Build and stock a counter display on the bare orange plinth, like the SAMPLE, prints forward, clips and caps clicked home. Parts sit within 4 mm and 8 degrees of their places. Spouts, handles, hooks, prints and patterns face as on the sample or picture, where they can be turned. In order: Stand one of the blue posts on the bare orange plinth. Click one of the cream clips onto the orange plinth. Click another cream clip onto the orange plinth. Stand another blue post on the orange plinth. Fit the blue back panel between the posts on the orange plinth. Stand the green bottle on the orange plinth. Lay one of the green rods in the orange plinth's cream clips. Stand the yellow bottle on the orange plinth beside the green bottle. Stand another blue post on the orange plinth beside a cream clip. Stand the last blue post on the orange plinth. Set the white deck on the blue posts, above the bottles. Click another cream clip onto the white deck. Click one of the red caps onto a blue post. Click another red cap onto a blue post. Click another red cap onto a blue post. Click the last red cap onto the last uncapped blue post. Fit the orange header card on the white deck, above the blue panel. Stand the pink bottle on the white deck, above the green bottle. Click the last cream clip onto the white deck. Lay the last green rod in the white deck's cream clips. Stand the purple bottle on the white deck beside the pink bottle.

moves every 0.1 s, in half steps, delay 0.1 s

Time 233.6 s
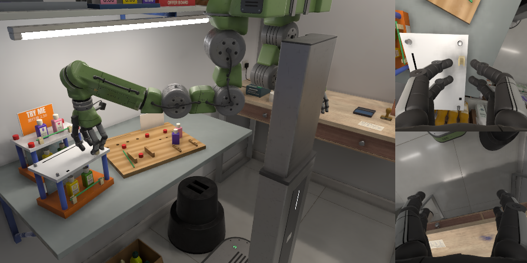C526 R664638621500600500440500580126t518426647i518574647m482574647r482426647e607594573 L416620467501600506589502454034t518525647i518475646m482475646r482524646e488579474

L512482554499496504500
L516498582499494504500
L520510606499492504500
L523520615499490504500
L522526620499490502500e517530538
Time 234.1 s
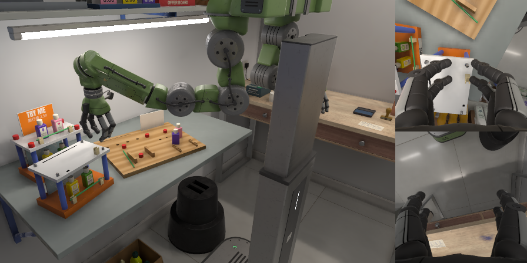C526 R664638621500600500440500580126t518426647i518574647m482574647r482426647e607594573 L420618487496600505591505459035t518525647i518474646m482475646r482525646e494585482

L523532618501492498500e511520536
L523536618501494498500e509514534
L526538615501494498500
L527540613500496497500
L531542611
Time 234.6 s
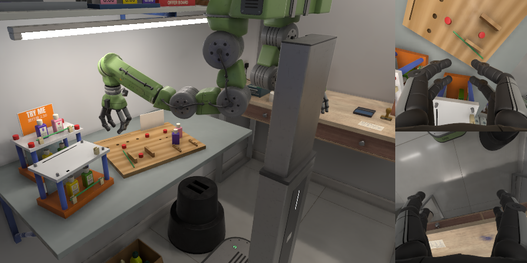C526 R664638621500600500440500580126t518426647i518574647m482574647r482426647e607595573 L426627519497600503594504465035t518525647i518474646m482475646r482525646e496590492

L534544611501498498500
L537546611501500498500
L538548609500502500500
L537550606498502499500
L537550601498502499500
